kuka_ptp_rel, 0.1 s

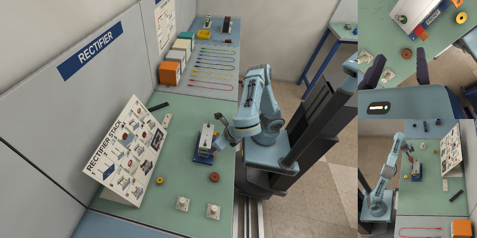R joints -18 28 65 83 -85 117 -104, 364 377 1052, 34 -22 -92, -54 -84 0, 62. Torso joints 359. Base. Camera 412 861 1684, 19 -66 -73, -97 -24 -3

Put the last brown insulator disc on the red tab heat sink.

PTP_REL {A1 0.77, A2 0.23, A3 2.11, A4 4.61, A5 -2.07, A6 -5.80, A7 0.45}
